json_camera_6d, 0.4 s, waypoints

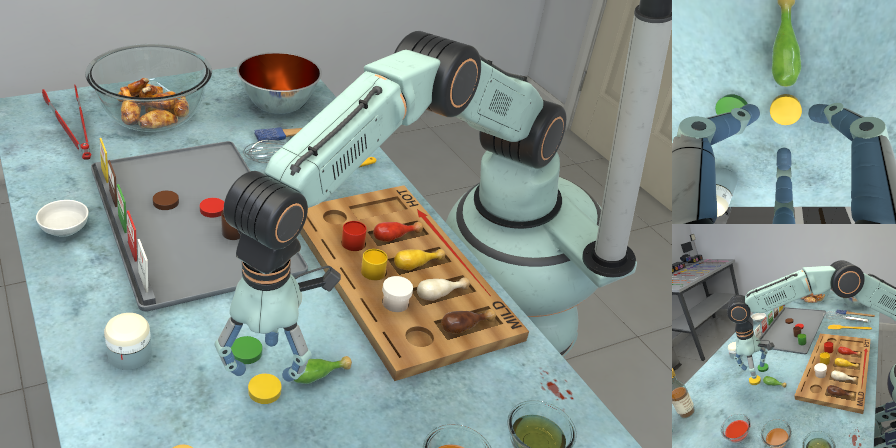R -94 181 1083, -5 79 61, -11 61 -79, 59, tips 0 -37 147, 33 19 146, -33 19 147. Base. Camera 871, 7 -79 -61
{"arm": {"position": [-0.094, 0.181, 1.083], "rotation": [0.993, 0.105, -0.054, -0.107, 0.607, -0.787], "gripper": 0.059, "thumb": [0.000, -0.037, 0.147], "index": [0.033, 0.019, 0.146], "middle": [-0.033, 0.019, 0.147]}, "base": [0.000, 0.000, 0.000]}

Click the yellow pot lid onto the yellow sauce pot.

{"arm": {"position": [-0.098, 0.192, 1.087], "rotation": [0.993, 0.110, -0.050, -0.107, 0.601, -0.792], "gripper": 0.059, "thumb": [0.000, -0.038, 0.147], "index": [0.033, 0.019, 0.146], "middle": [-0.033, 0.019, 0.147]}, "base": [0.000, 0.000, 0.000]}
